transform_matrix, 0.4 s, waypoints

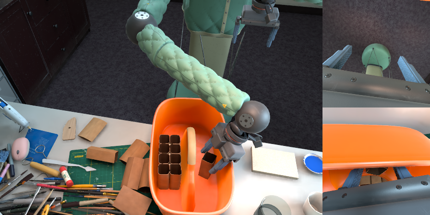R 980 39 93, 19 -41 -89, 90 43 -1, 65. L 579 134 286, 0 0 -100, 0 -100 0, 110. Camera 1423 -26 797, -66 -13 -74, -20 98 0
right matrix: -0.384 0.904 0.187 0.980 0.804 0.427 -0.414 0.039 -0.454 -0.008 -0.891 0.093; gripper: 0.065
left matrix: 1.000 0.001 -0.002 0.579 0.001 -1.000 0.000 0.134 -0.002 0.000 -1.000 0.286; gripper: 0.110

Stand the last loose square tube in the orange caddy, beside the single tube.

right matrix: -0.370 0.915 0.162 0.980 0.852 0.404 -0.333 0.024 -0.370 0.014 -0.929 0.205
left matrix: 1.000 0.001 -0.002 0.579 0.001 -1.000 0.001 0.135 -0.002 -0.001 -1.000 0.286
